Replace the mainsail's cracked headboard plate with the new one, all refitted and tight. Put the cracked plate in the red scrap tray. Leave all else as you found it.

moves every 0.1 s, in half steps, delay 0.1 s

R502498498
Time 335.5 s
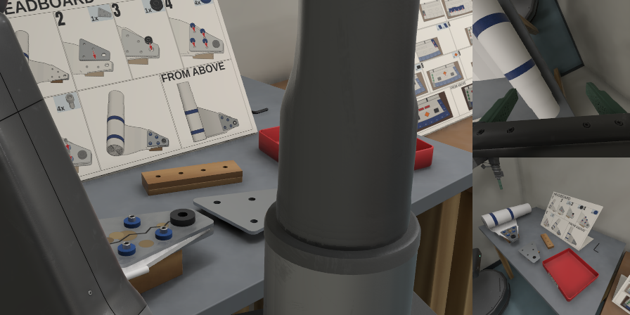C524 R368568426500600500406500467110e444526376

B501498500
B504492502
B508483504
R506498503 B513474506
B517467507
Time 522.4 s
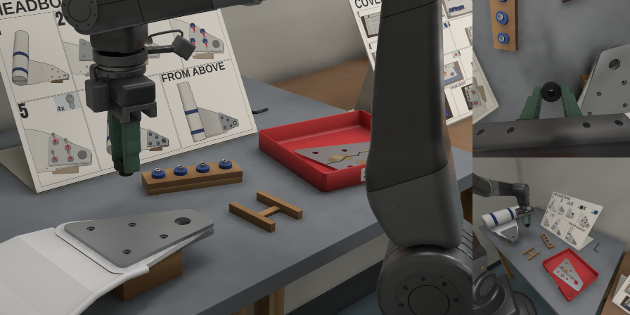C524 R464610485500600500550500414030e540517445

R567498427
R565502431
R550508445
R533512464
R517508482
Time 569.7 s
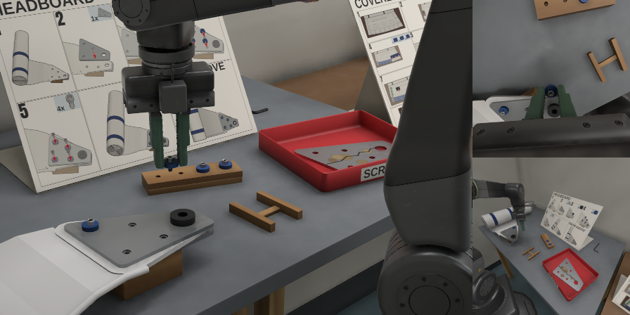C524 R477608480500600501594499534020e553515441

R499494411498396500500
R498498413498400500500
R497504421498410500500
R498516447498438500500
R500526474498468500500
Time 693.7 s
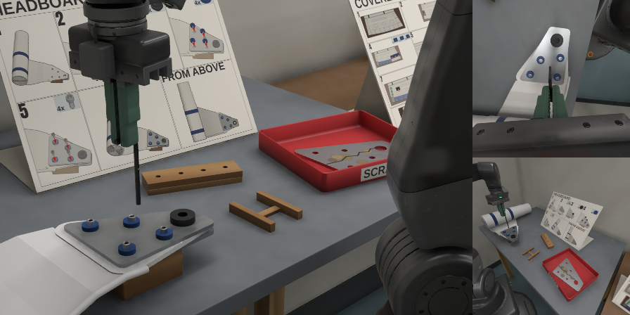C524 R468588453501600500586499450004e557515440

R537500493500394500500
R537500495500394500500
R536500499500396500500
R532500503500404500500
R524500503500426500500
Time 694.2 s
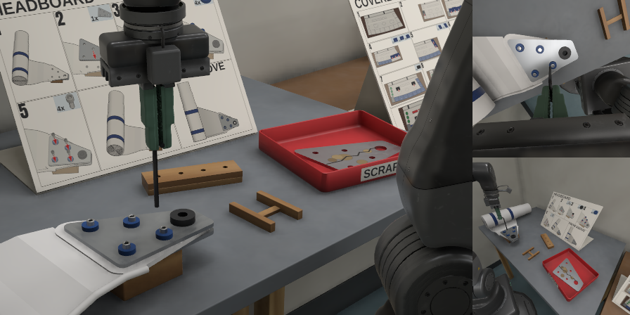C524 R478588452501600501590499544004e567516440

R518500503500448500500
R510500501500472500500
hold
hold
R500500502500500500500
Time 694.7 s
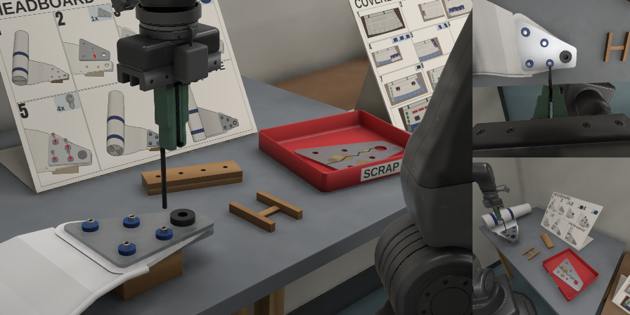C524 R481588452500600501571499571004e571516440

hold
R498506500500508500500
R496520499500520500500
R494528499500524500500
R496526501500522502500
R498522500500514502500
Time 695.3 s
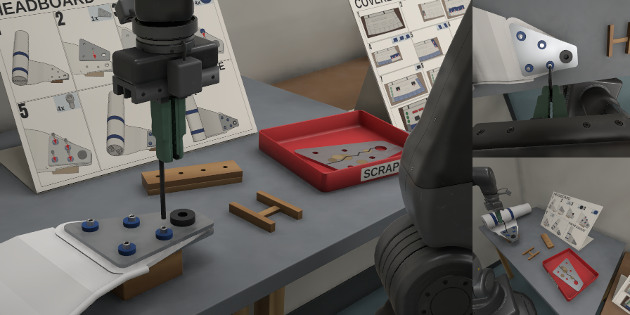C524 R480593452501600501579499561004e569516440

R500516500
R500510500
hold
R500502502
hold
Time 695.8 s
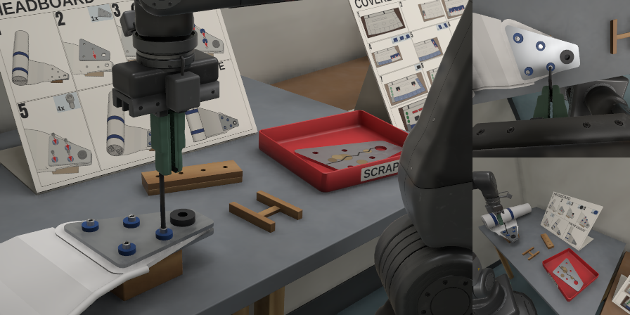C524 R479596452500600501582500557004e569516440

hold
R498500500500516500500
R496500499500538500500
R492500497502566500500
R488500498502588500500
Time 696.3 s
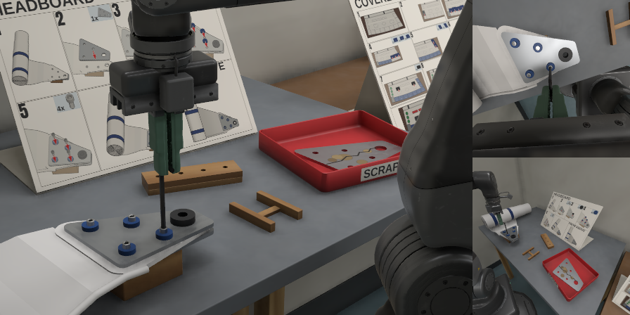C524 R479596451500600500592500540004e568516440

R484500500500600500500
R483500504500604500500
R485500506500604500500
R487500508500602500500
R488500510500602500500
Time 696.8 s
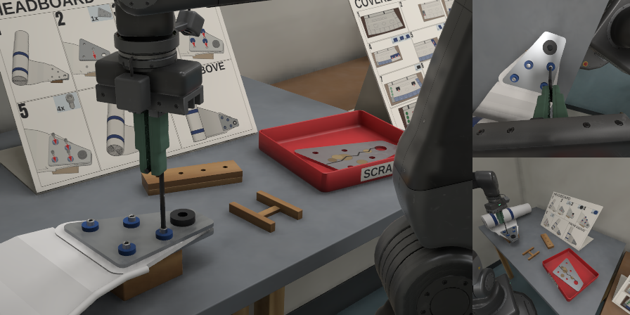C524 R475596452501600500586499449004e563516440

R490500511500602502500
R494500513500602502500
R496498514500604500500
R498498516500604500500
R502498516500602500500
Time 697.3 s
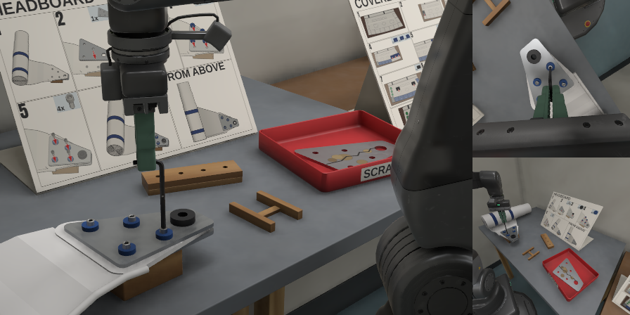C524 R472596455501600499507499400004e561515440

R504498515500604502500
R506498515500604500500
R510498514500604500500
R512498512500604500500
R513498508500598500500
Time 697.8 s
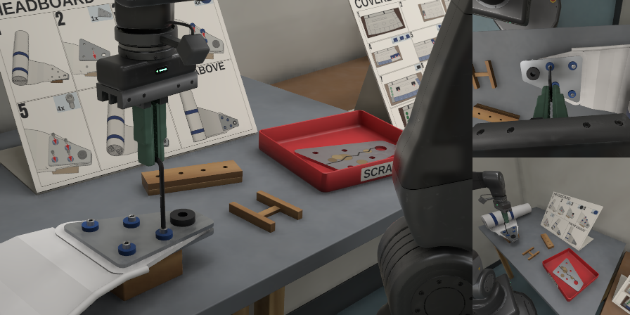C524 R474596458500600499423499437004e561515439

R513498506500590500500
R512498504500582500500
R510498501500572500500
R508498501500550500500
R506498501500530500500
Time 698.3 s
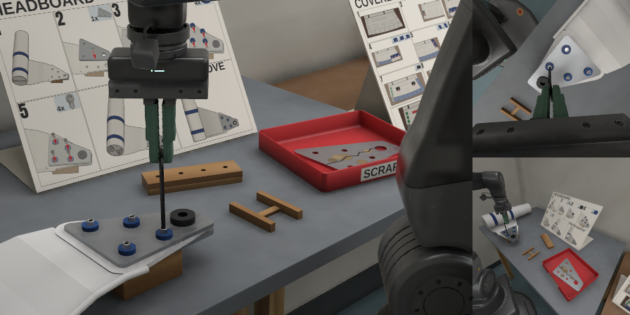C524 R477596459499600499400499503005e565516439

R504498501500522500500
R504498501500522500500
R504498501500522500500
R506498501500520500500
R504498501500518500500
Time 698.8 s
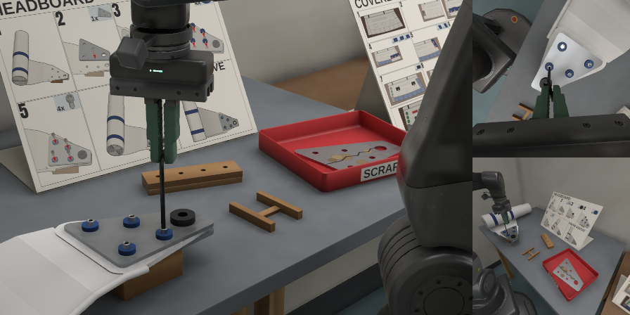C524 R477596459499600500402499520006e566516439

R504498501500516500500
R504498501500516500500
R504498501500516500500
R504498501500516500500
R504498501500514500500
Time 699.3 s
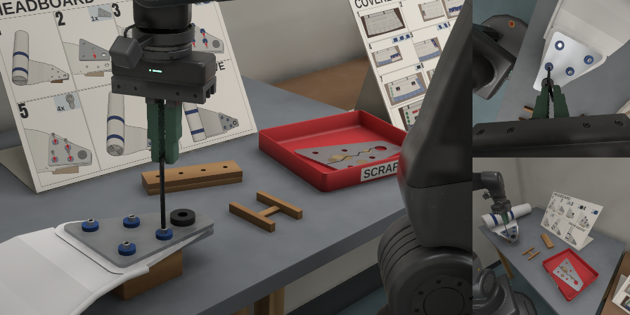C524 R478596459498600500405498531007e566516439

hold
R504498501
R504498501500506498500
hold
hold
R498498502500468500500
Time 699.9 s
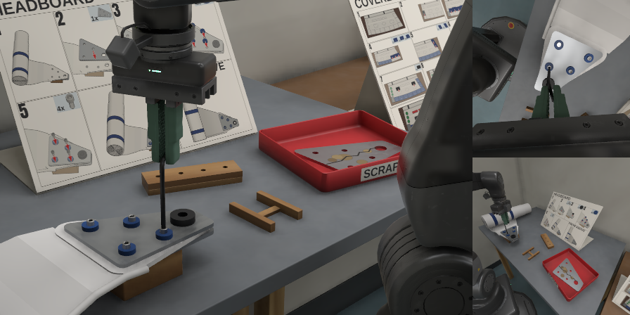C524 R478596459499600500406499534007e566516439

R493498503500438500500
R493496503500454500500
R498494502
R500480500
R500468500500496500500
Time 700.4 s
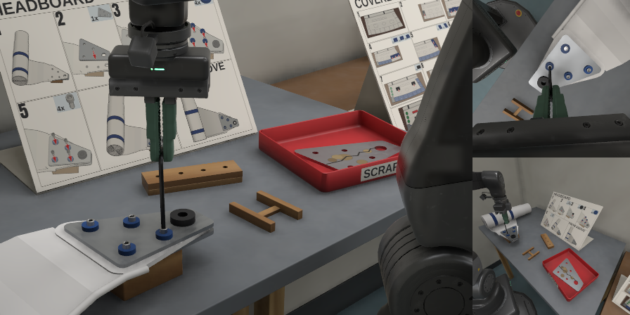C524 R477596460499600500400499504004e565516439

R494468497500466500500
R487476494500434500500
R479486489500410500500
R478492487500398498500
R478494483500394498500
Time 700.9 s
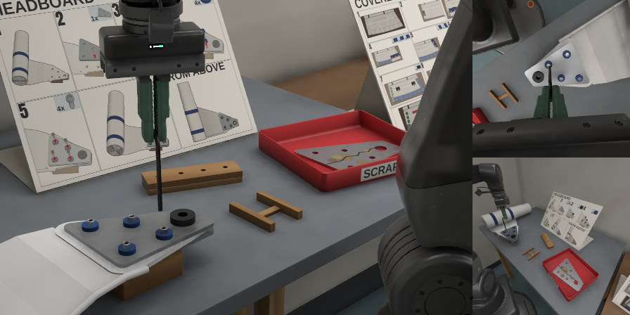C524 R474589458499600499408499461004e564516439

R481496481500394500500
R485498480500392502500
R487498478500392500500
R489498476500392500500
R494500475500394500500
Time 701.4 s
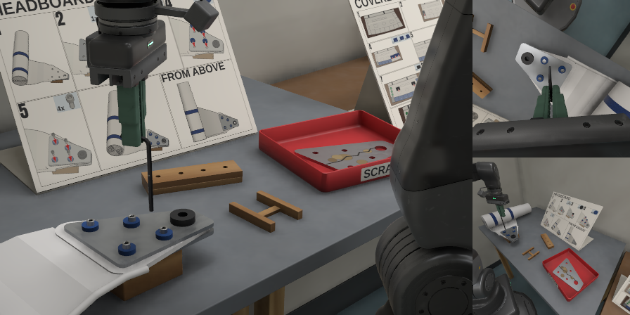C524 R469588453500600500483500401004e559515440

R497500477500394500500
R501500478500392500500
R503500480500392500500
R505500482500392500500
R506500485500394500500
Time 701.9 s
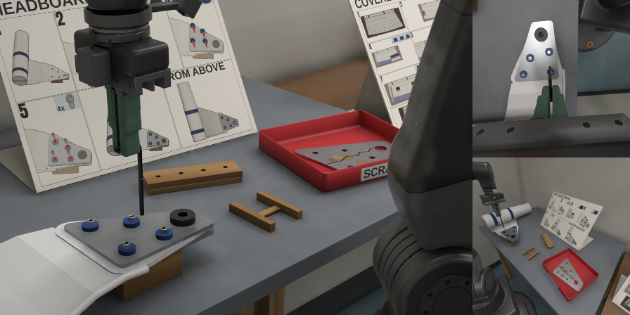C524 R468588446501600500575500434004e559515440

R508500489500394500500
R507500491500392500500
R507500495500392500500
R507500497500398500500
R506500501500406500500
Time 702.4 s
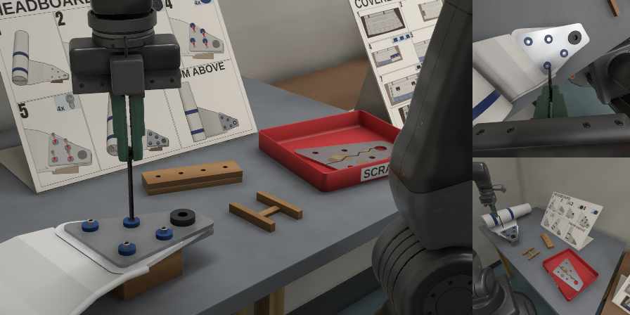C524 R470588443500600501596499528004e561515440

R504500503500426500500
R504500503500448500500
R502500500500472500500
hold
hold
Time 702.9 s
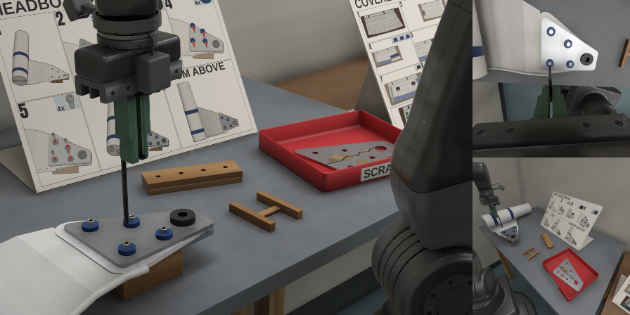C524 R471589443500600501563499577004e562516441

hold
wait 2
R499500504
hold
hold
R502498500
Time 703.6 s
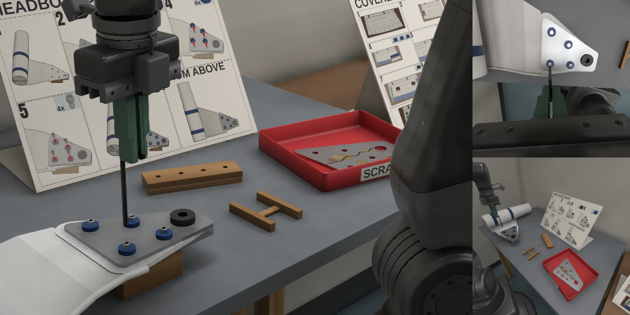C524 R470589443500600501563499578004e562515440

hold
R502502500500502500500
R498514500500518500500
R494524497500536500500
R496526497500534498500
R498524498500524498500
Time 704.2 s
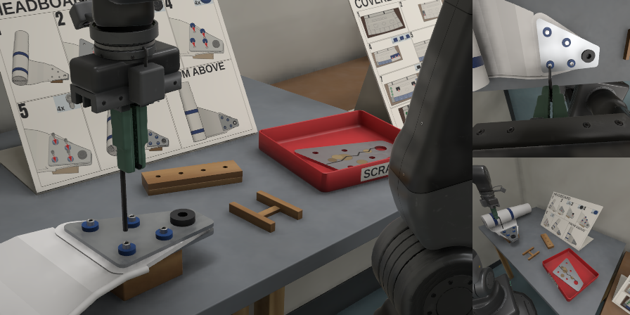C524 R470592443500600501575499566004e561515440

R498520500500514500500
R500514500
R502508500
hold
hold
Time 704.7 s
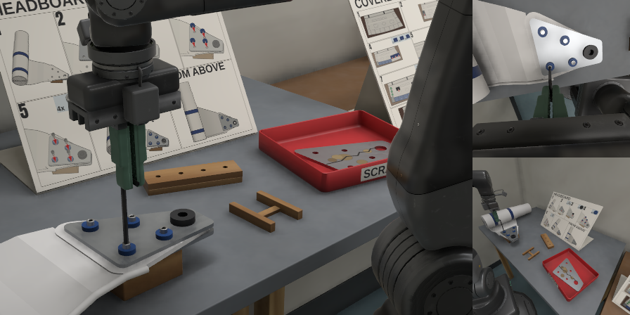C524 R469596442501600501581499559004e559515440

R500498500500516500500
R496498497498536500500
R492500497498564500500
R488500496500588500500
R486500498500598500500
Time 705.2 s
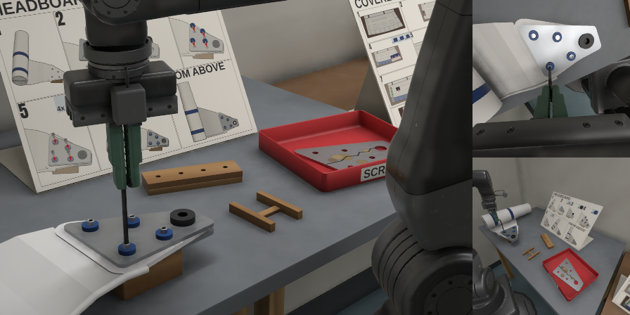C524 R468596442501600500596499527004e558515440

R486500502500600500500
R487500504500602500500
R489500506500602500500
R488500510500602500500
R490500513500602500500
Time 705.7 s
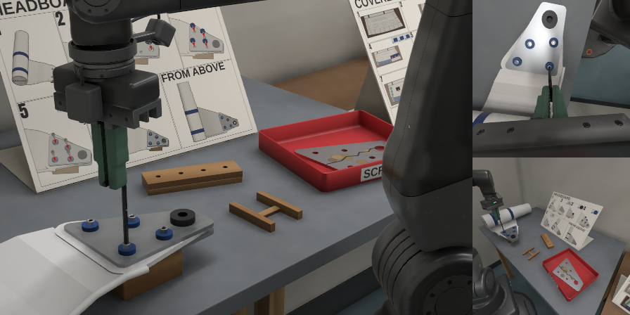C524 R464596442501600499578499437004e554515439

R494500513500600500500
R496500514500600500500
R500500516500602500500
R502500516500602500500
R504500515500602500500
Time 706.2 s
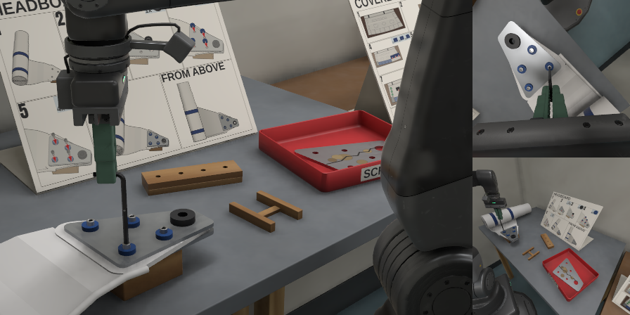C524 R462596446500600498494498400004e552515439

R508500515500602500500
R510500514500602500500
R512500512500600498500
R513500510500594498500
R513500506500588500500
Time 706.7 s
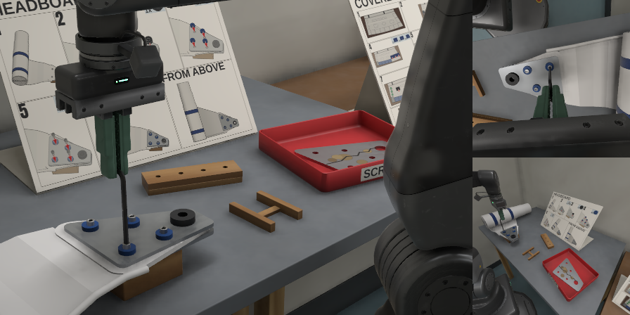C524 R464596449499600499416499446004e554515439

R512500504500580500500
R512500502498572500500
R510500501498562500500
R508500499500554500500
R508500499500544500500
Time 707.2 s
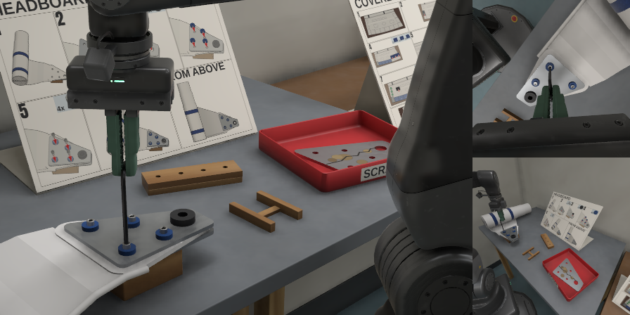C524 R467596450498600500400498507004e557515440

R506500499500536500500
R504500501500522500500
hold
R502500500500506500500
hold
hold
